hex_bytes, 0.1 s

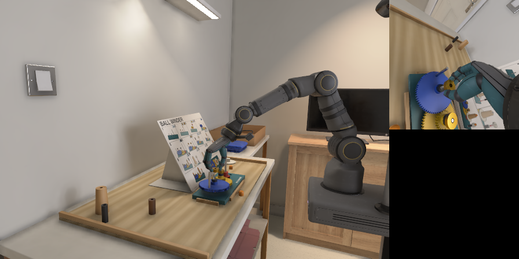R 77 276 883, -1 100 0, -96 -1 -27, 19, tips 13 23 104, 20 55 105, 6 54 105. Base. Camera 391, 0 15 99, 100 -1 0

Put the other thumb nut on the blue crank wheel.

80D80C80D800800800F17800800800800800800800800800800800800
